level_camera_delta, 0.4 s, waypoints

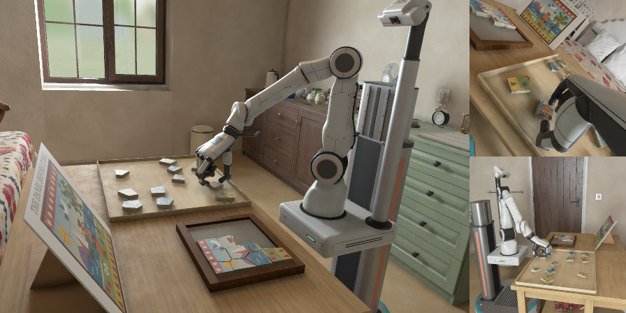R -45 514 1288, -2 100 -1, -75 -3 -66, 26, tips 24 33 154, 23 99 156, 9 62 105, -14 57 94, -30 56 84. Base. Camera 529, 2 30 96, 100 -7 0

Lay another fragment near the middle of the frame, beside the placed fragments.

R501501500500500500493t500506500i500495500m500500500l499500500 B500500500
